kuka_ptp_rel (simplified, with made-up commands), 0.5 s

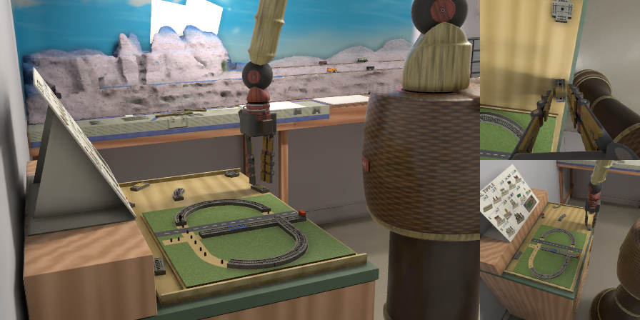R joints 16 22 49 95 2 14 -136, 465 -120 51, 0 1 -100, -88 -47 0, 33. Torso joints 410. Base. Camera 595 1295 468, -5 -97 -25, -100 6 -3

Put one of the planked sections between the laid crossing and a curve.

PTP_REL {A1 0.28, A2 0.46, A3 0.29, A4 -0.37, A5 0.03, A6 -0.41, A7 -0.31}
